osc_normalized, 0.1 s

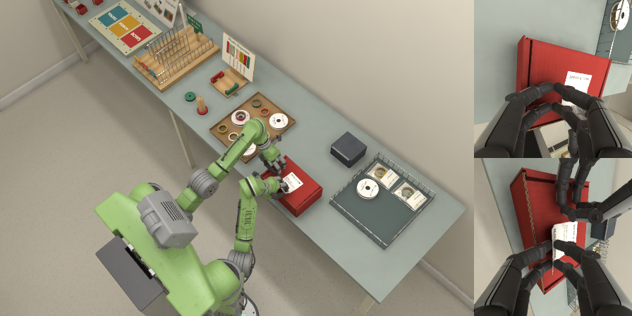R 560 3 113, 61 -7 -79, 78 -9 61, 0, tips 18 -6 147, 18 8 147, -18 7 148, -18 -7 148. L 621 77 106, 7 -47 -88, 7 -88 47, 0, tips 18 8 145, 18 -7 146, -18 -9 144, -18 5 146. Base. Camera -55 -597 1789, 30 43 -85, 73 -68 -9

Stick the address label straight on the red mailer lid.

[0.000, 0.000, 0.000, 0.000, 0.000, 0.000, 1.00, 0.003, 0.017, -0.011, 0.000, -0.025, -0.016, 0.000, -0.038, -0.017, 0.000, 0.035, -0.017, 0.000, 0.000, -0.021, 0.000, 0.000, 0.000, 0.99, 0.000, -0.010, -0.007, 0.000, 0.018, -0.012, 0.000, 0.017, -0.010, 0.000, -0.016, -0.010, 0.000, 0.000, 0.000]
